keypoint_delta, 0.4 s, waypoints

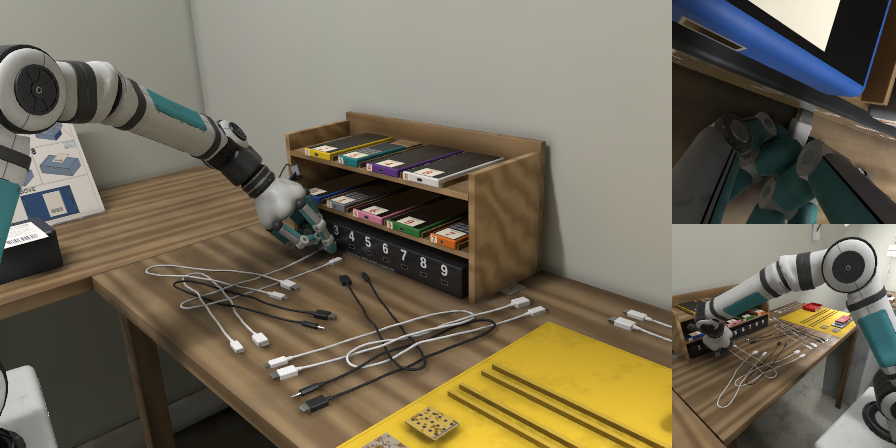R -57 445 1109, 62 78 -1, 15 -13 -98, 11, tips 0 -7 142, -21 7 91, 9 17 152, 15 1 115, 10 -9 117. Base. Camera 459, -2 34 94, 100 7 0

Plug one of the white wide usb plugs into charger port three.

R497499498501499488497502511t500498501i501500501m497491497r499494494l503506494 B500500500
